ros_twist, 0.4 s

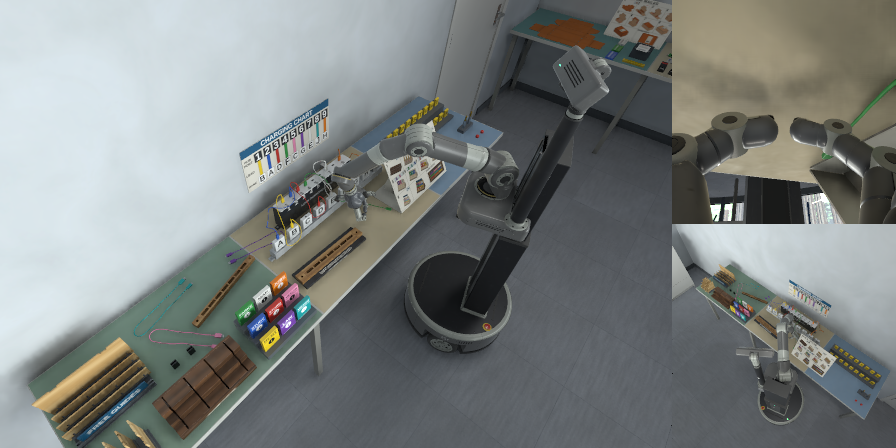R 571 146 23, -38 -18 -91, 23 -97 9, 9, tips 0 -17 158, 30 116 164, 0 15 160, -30 117 164. Base. Camera 175 1356 1442, 27 -59 -76, -91 -41 0

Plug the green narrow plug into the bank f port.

twist: {linear: {x: -0.078, y: -0.097, z: 0.039}, angular: {x: -0.10, y: 0.06, z: 0.57}}
gripper: {position: 0.033}
thumb: {thumb_x: 0.000, thumb_y: -0.007, thumb_z: 0.000}
index: {index_x: 0.000, index_y: 0.006, index_z: -0.006}
middle: {middle_x: 0.000, middle_y: 0.008, middle_z: 0.000}
ring: {ring_x: 0.000, ring_y: 0.006, ring_z: -0.006}
cmd_vel: {linear: {x: 0.000, y: 0.000}, angular: {z: 0.000}}
